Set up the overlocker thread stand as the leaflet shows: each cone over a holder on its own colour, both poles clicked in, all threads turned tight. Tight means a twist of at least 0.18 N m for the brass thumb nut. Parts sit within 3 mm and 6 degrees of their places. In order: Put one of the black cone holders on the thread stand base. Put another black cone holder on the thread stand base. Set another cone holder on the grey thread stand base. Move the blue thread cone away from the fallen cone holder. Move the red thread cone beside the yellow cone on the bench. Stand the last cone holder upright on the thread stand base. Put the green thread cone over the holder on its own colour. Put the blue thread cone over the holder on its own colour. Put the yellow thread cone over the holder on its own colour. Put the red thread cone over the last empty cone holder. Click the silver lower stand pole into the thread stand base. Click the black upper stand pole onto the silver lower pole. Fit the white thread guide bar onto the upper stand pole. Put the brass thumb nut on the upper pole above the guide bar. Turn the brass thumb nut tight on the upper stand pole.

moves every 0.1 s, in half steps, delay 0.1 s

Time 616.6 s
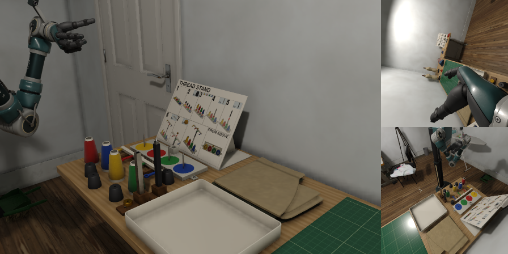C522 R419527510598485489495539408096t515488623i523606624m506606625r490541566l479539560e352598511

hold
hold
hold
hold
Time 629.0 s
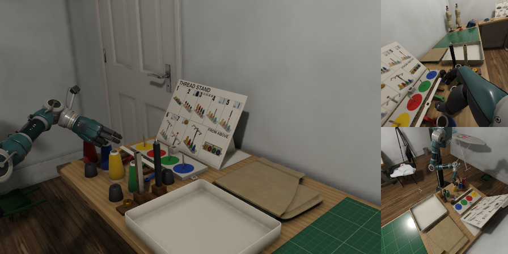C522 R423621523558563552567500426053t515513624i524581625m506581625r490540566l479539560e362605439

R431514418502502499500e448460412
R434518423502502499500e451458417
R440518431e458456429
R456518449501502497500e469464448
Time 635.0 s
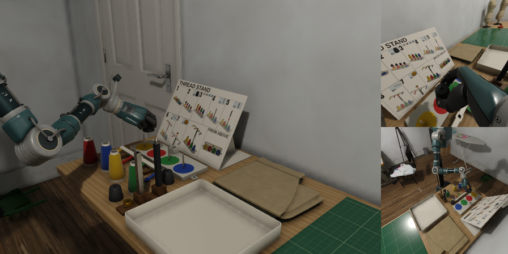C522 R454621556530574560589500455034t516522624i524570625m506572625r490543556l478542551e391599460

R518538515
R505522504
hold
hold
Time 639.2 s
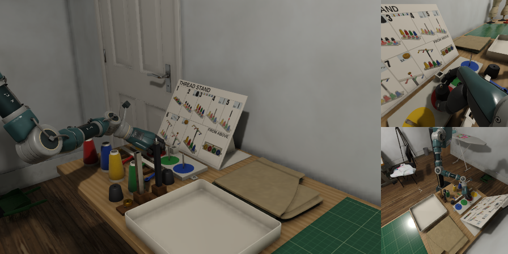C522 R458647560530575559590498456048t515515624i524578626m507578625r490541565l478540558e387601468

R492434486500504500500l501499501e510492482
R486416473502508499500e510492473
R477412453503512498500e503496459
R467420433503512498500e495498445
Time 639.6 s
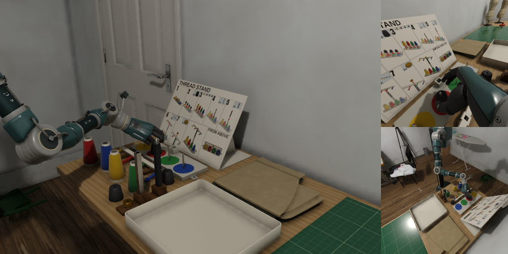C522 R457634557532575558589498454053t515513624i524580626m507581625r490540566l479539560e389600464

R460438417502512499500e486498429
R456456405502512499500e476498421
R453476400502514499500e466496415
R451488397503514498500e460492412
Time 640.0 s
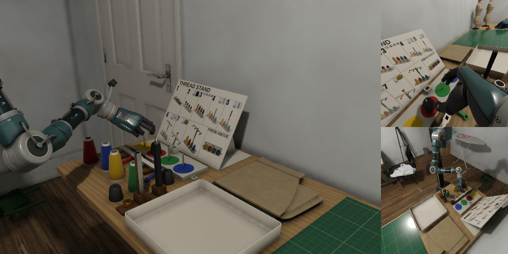C522 R450621541538574556584498446053t515513624i524580626m507581625r490540566l479539560e386600450

R451498397503514498500e450488408
R451506397502514499500e443484411
R451512397501512497500e436478412
R451516397501512497500e432472412
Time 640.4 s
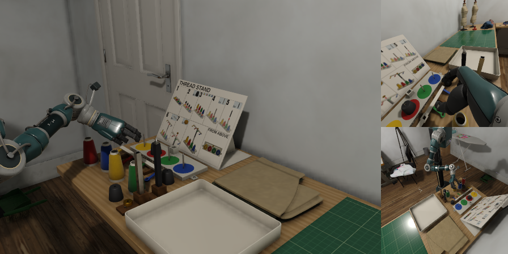C522 R441619519544572554578499438053t515513624i524580626m507581625r490540566l479539560e376597431

R452520396502512499500e428466417
R453522397502514499500e425460421
R454528399503514498500e423454429
R459532403503512498500e424452438
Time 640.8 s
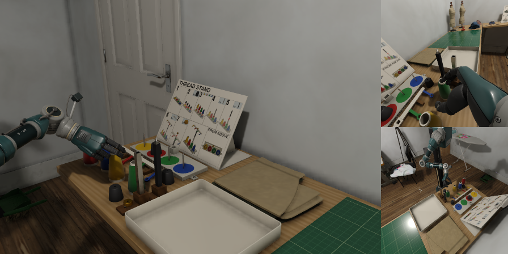C522 R431623496549571550572499431053t515513624i524580626m507581625r490540566l479539560e361590413

R470540418502510499500e437460456
R482544438500510500500e439482483
R495542468500508500500e445508509
R502536492e469520518
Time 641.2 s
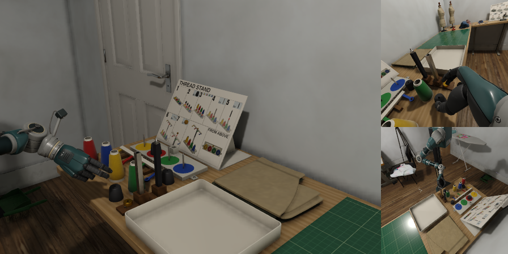C522 R425630478554569548566500425053t515513624i524580626m507581625r490540566l479539560e346582403

R504522502500502500500
hold
hold
hold
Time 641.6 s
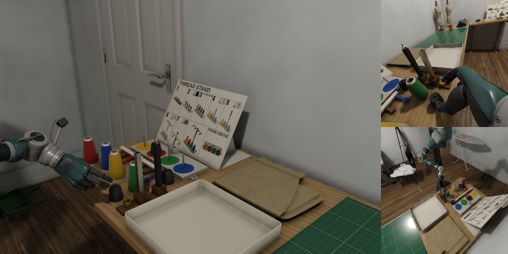C522 R426635476555569547565500424053t515513624i524580626m507581625r490540566l479539560e342585406

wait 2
R500500504
R500502504
R500502504
hold
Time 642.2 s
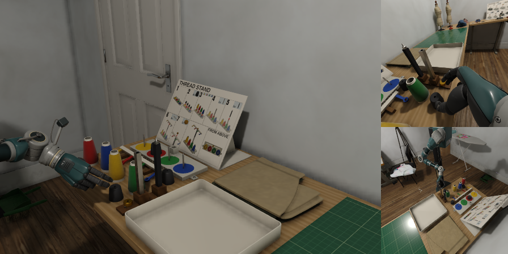C522 R426635477555569547565500424053t515513624i524580626m507581625r490540566l479539560e342586406

hold
hold
R502512508
R508526514
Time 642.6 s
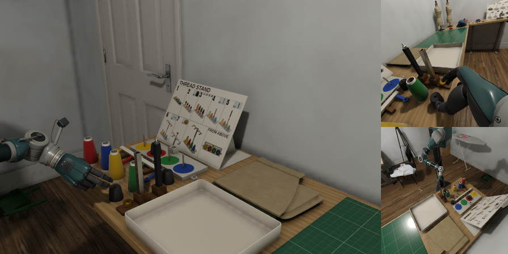C522 R426636477555569547565500424053t515513624i524580626m507581625r490540566l479539560e342586406

R517540520e519522524
R521548524e523526528
R520548523e520526530
R516540519t500503500i500497500m500498500e514522524
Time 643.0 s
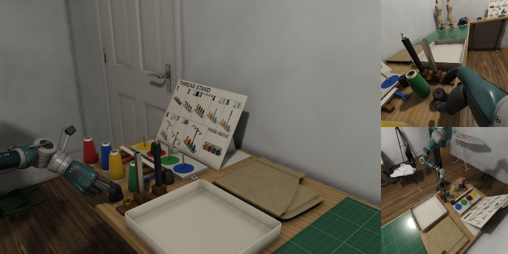C522 R430645481555569547565500424053t515513624i524580626m507581625r490540566l479539560e345590411

R508526514t500505500i500495500m500495500
R505516509t500505500i500495500
R503508505t500505500i500494500m500495500
Rt500504500i500494500m500495500
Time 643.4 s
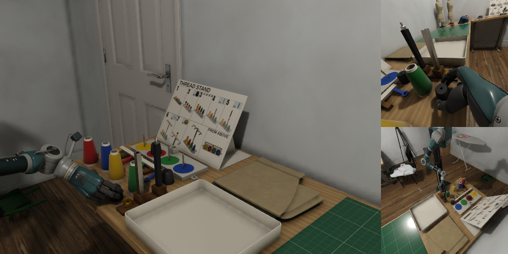C522 R432650483555569547565500424043t515517624i524576626m506576625r490540566l479539560e347594415

R498500501t500504500i500494500
Rt500499500i500494500m500499500
Rt500500499i500499500
Rt501509499i499496499m500496499r500500499l500500499
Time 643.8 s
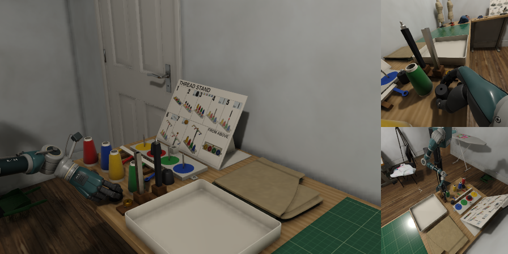C522 R432650484555569547565500424038t515518624i524570626m507573625r490540566l479539560e347594416

R498498501t501518497i499493498m500493498r500500497l501500497
R498484501t501516497
R498466501t501516497i499491498m499492498r500500497l501500497
R500438504500498500500r500500497l501500497e512484481
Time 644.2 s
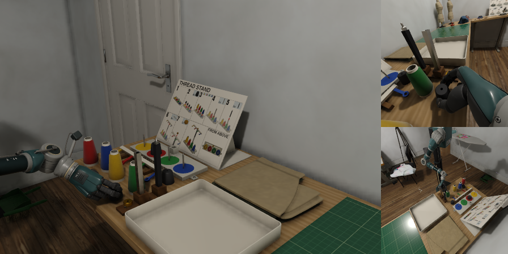C522 R432648484555569546565500424035t515521624i524569626m507572625r490540563l479539557e347594415

R501416509t501516497e519480477
R503402517498498501500t501517497i499491498m500492498r500500497l500500498e526486485
R504400530498496501500t501518496m500491498r500501497l500500498e531496498
R507410547t502521495i499489497m500490497l500500498e542512517
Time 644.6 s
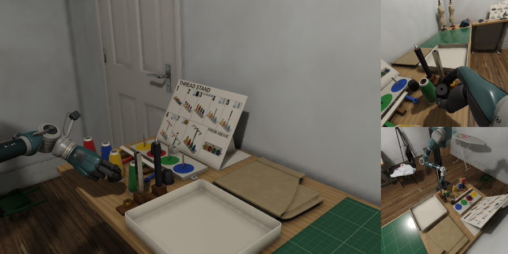C522 R433630486554570547566500425035t515521624i524569626m506572625r490540560l479539554e350591412

R510426564t502522495r500501498l500501498e551526539
R511452582498498501500t502522494r500501498e555540565
R517474595498496501500l500501499e555544581
R522492601r500501499l500501499e554542591
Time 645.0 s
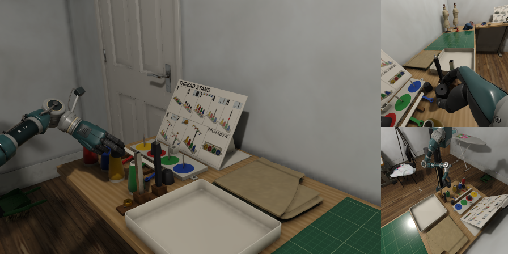C522 R435617501552571548568500426034t515521624i524569625m506571625r490541557l479540552e360596420

R532500602500496500500e554534596
R545502596498496501500e555522593
R559502588498496501500i498489497r499501499l500501499e556512587
R571502577500496500500e556502579
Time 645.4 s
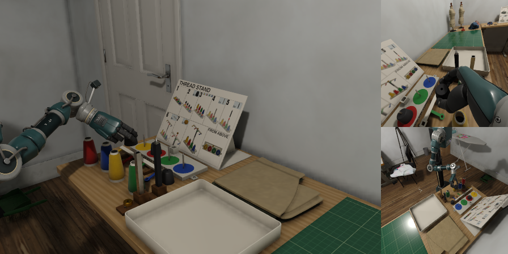C522 R443617522551572548569499428034t515521624i524569625m506571625r490542557l478541551e371603440

R578504565501496502500e555496570
R586506556499496503500e556488562
R588510550498496501500e552484560
R578522542500496500500e541484550
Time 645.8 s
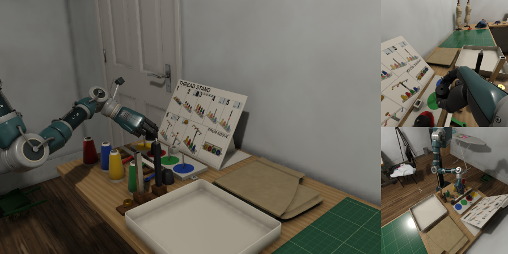C522 R461619536548573549571500430034t515521624i524569625m506571625r490542556l478542551e383603456

R562534533e529486541
R537536520500498500500
R516532507
R502520499
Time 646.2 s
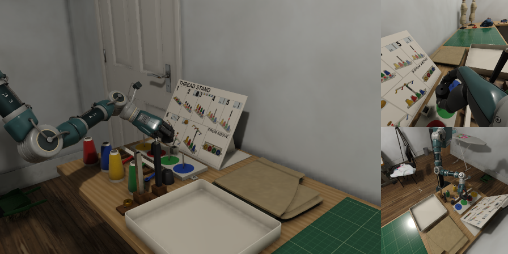C522 R473626543547573549572499431034t515521624i524569625m506571625r490542556l478542551e389600466

hold
hold
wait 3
R496498498
hold
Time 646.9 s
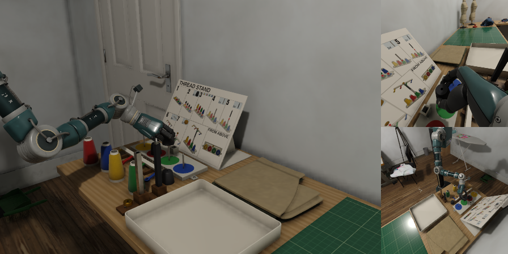C522 R473628543547573549572499431034t515521624i524569625m506571625r490542556l478542551e389600466

R496498498
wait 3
R498498501
R502500503
R502502503
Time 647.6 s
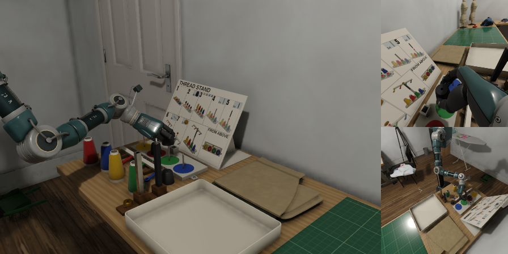C522 R473628542547573549572500431034t515521624i524569625m506571625r490542556l478542551e389600466

R498506501
R497516499
R496532498
R497550499
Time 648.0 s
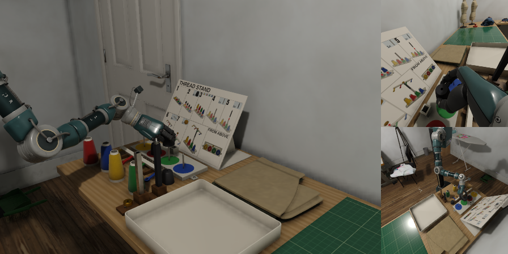C522 R473630543547573549572499431034t515521624i524569625m506571625r490542556l478542551e388600467

R497560499
R497558499e497502506
R496548500
R497532499
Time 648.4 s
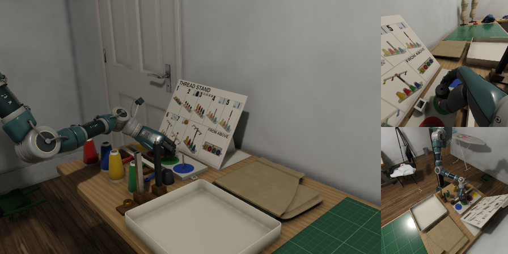C522 R473642543548573549572499431034t515521624i524569625m506571625r490542556l478542551e386601468

R497516499t501516496i499492498m500492497r500501500
R497504499500498500500t500506499i500497499m500497499r500501500
Rt500499500i500501500m500501500r500499500
Rt500499500i500501500m500501500r500499500
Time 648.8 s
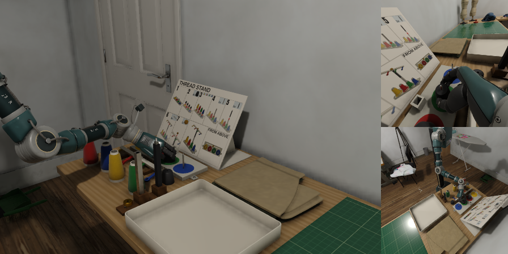C522 R473647543547573550573499431035t515521624i524569625m506572625r490543556l478542550e386602469

Rt500499500i500502500m500502500
Rt500498500i500502500m500502500
Rt500496500i500506500m500505500r500500501l500499501
Rr500500504l500499503
Rt500499500m500502500r500499504l501498506
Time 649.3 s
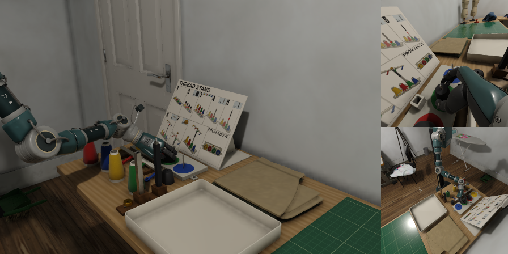C522 R473647543547573550573499432044t515517624i524575626m506576625r490542556l478541551e386602469

R497494499t500499500i500503500m500501500r500499507l501500504
R499480498t500497500i500504500m500503500l500500502
R498466497500502500500r500499505l500500502
R495454491500512500500r500500502
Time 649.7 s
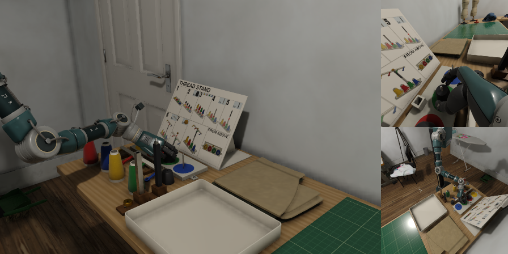C522 R473644543547573550573500431050t515514624i524579625m506579625r490541564l478540556e386602468

R493450488501524502500r500500502
R493452483499532503500l500500502
R494458478499536503500
R491468468499536503500l501500501e499498526
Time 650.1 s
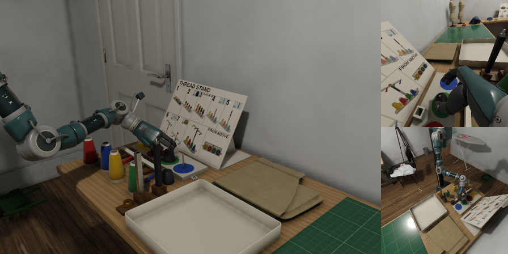C522 R473635540554574540559500420053t515513624i524580625m506581625r490540566l478540558e385602472

R490476459499536503500e501498521
R490486455498538501500l501499501e498500520
R490496455499538503500
R490502455499536503500
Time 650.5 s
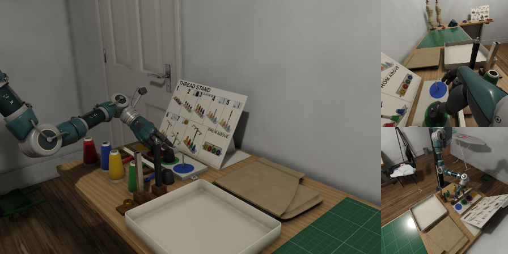C522 R471631531562575524536500407053t515513624i524580625m506581625r490540566l479539559e384602476

R490506455499536503500
R490510455499538503500
R491510454498538501500
R492512456498536501500
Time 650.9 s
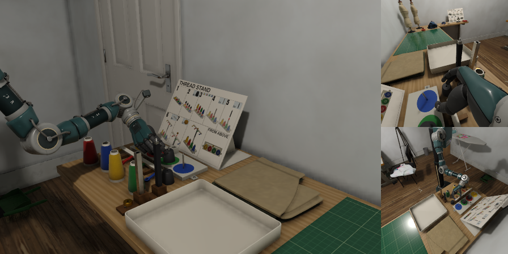C522 R470632520565576506509500400053t515513624i524580625m506581625r490540566l479539560e383602481

R493514457501534502500e493496535
R496516465501528502500e486496539
R496518474499520503500e490496534
R498510485498510501500e498496520
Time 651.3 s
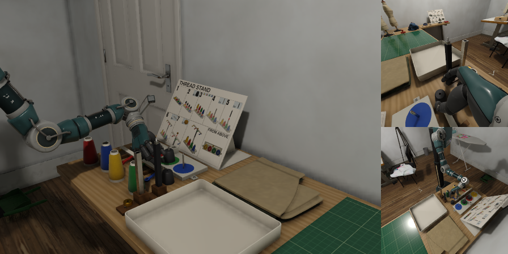C522 R470635512564576491486500401053t515513624i524580625m506581625r490540566l479539560e381601487

R499504494500504500500
hold
hold
R502508499
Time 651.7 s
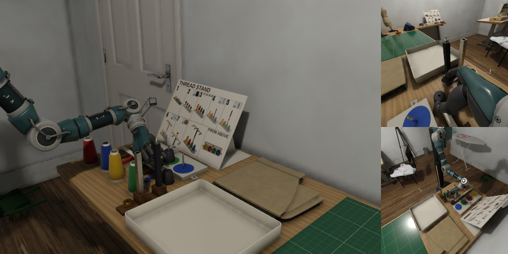C522 R470637510563577489483500401053t515513624i524580625m506581625r490540566l479539560e380601489

R503522498
R508538498
R510546497
R510542497
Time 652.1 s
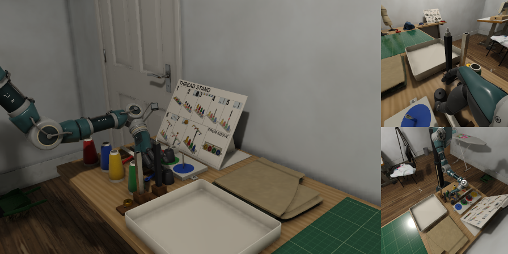C522 R471643510563577489483500401053t515513624i524580625m506581625r490540566l479539560e381601490

R508532498t500503500i500497500m500497500
R504522500t500505500i500495500m500495500
R502516499t500505500i500495500
R499508498t500504500i500495500m500495500
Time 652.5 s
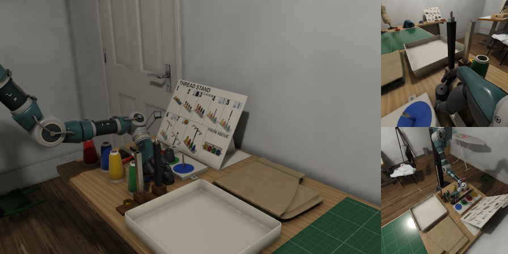C522 R473650510563577489483500401046t515516624i524577626m506577625r490540566l479539560e383599492

Rt500504500i500494500m500495500
Rt500504500i500494500m500495500
Rt500504500i500494500m500495500
Rt500499500i500497500m500501500
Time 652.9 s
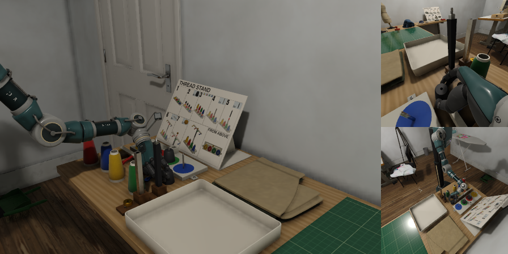C522 R474650510563577489483500401038t515519624i524571626m506572625r490540566l479539560e384599492

Rt500508499i499496499m500497499r500500499l500500499
R497496499t501517497i499493498m500493498r500500497l500500497
R496484500t502523494i498490497m500490496l501500497
R494470501500496500500t502522495m500490497r500500497
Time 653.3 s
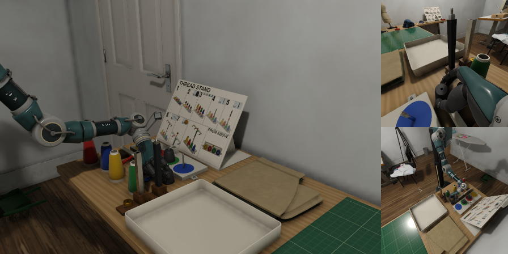C522 R474650510563577489483500401035t515520624i524569625m506571625r490540564l479539558e383599492

R498462504500484500500t502522494i498488497m499489496r500500497l501501497
R500458504500474500500t502522495i499488497m499489497
R505456509498468501500r500500497l500500498
R510456513498466501500r500500497l500500498
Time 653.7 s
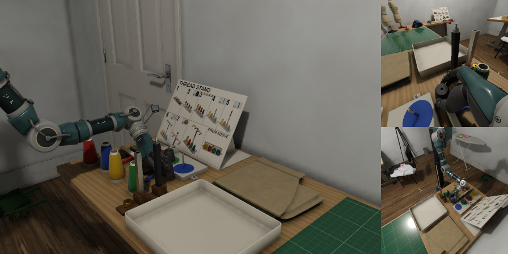C522 R474642511564577498496500400034t515521624i524569625m506571625r490540561l479540555e381601487

R514460515498464501500
R517462513500464500500r500501497l500501498
R518462515500466500500
R519464517500466500500e517498466
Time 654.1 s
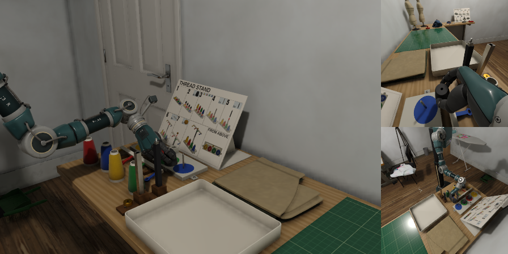C522 R477634515561578514522500403034t515521624i524569625m506571625r490541558l479540552e380603480

R521464516498466501500e521494464
R521466516498466501500r499501499l500501499e521492469
R523468519500466500500e520490472
R524470521500466500500
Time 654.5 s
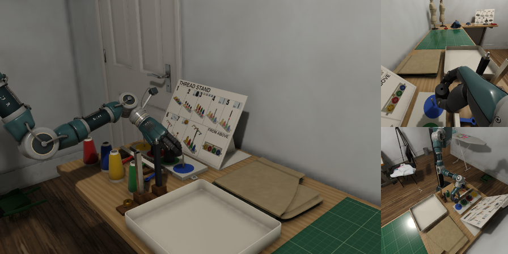C522 R482628520555579527546499411034t515521624i524569625m506571625r490541557l478541551e384602473

R526480520500466500500r500502499
R525492518500470500500
R514510512500480500500
R504518507500488500500
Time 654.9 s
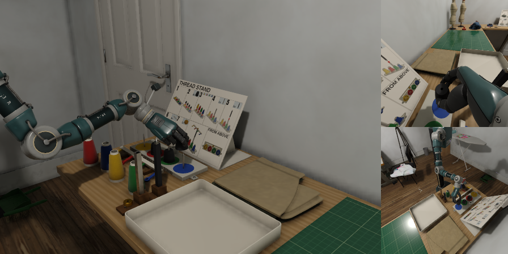C522 R487625525547579539565499424034t515521624i524569625m506571625r490543556l478541551e389600468

R498514501
R499504498
hold
hold
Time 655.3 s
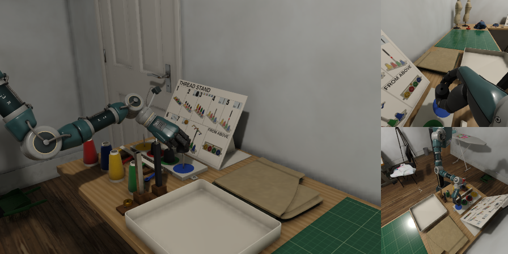C522 R487628525545580540568499426034t515521624i524569625m506571625r490543556l478541551e389600467

R498500501
R498506504
R498518504
R498532501
R498550501
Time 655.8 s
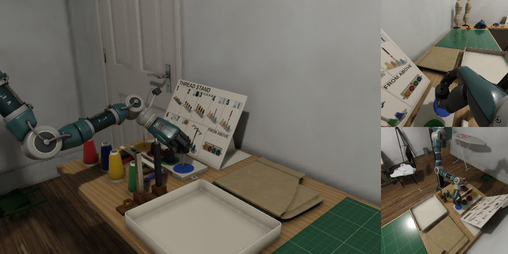C522 R488630526545580540567499426034t515521624i524569625m506571625r490543556l478541551e389600468

R497562499
R496560500e499502503
R496548500e502500503
R497532499
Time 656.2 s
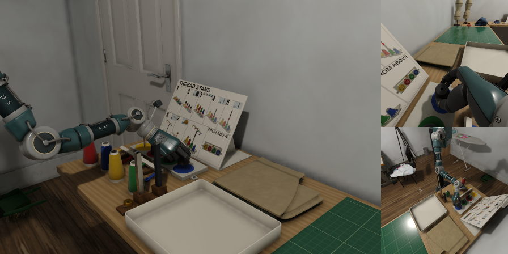C522 R488642526545579540567499426034t515521624i524569625m506571625r490543556l478541551e387601469

R497518499t501517496i499491498m500492497
R497504499500498500500t500506499i500497499m500497499
Rt500499500i500501500m500501500
Ri500501500m500501500
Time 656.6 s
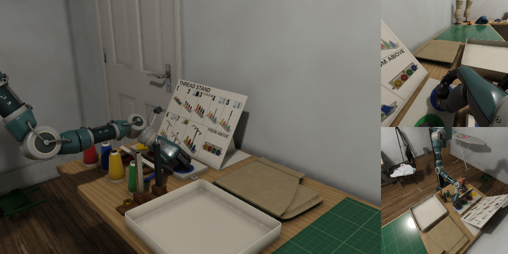C522 R488647526545579541568499426035t515521624i524570625m506572625r490543556l478541551e387601470

Rt500498500i500501500m500502500
Rt500498500i500502500m500502500
Rt500495500i500506500m500505500r500499501l500499501
Rt500497500i499506500m500503500r500499502l501498503
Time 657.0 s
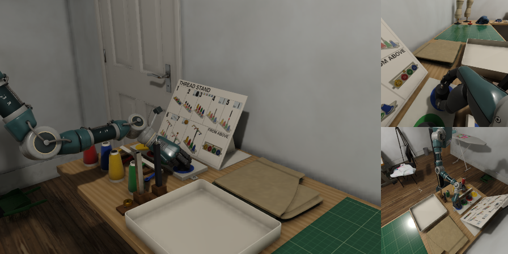C522 R488647526545580541568499427041t515518624i525572625m506575625r490543556l478541551e387601470

Rt500499500i499504500r500498506l501498505
R496496498t500499500i499503500m500502500r500499504
R489486493t500496500i500505500m500505500r500497504
R480472486r500498503l500500502
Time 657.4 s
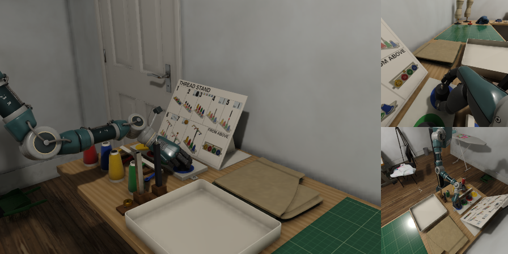C522 R487646526545580541568499427048t515515624i523578626m506578625r490541561l479539556e387601470

R465454476503500498500r500499503
R452442470504500495500r500500502l500500502
R435436469505502492500r500500502
R424436473507502491500r500501502l500500502e453514449
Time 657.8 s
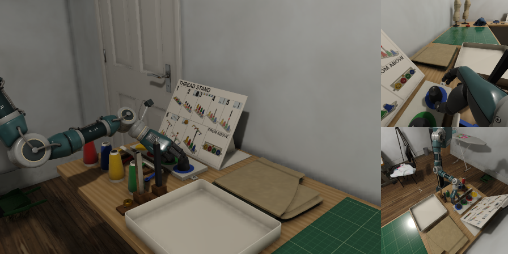C522 R480636521546578542568499427055t515512624i524582625m506582625r490539564l478539558e382603462

R414444481507502491500e446514453
R407452488507502491500e440514461
R400462496508502493500e434514471
R397472503508502493500e431512478
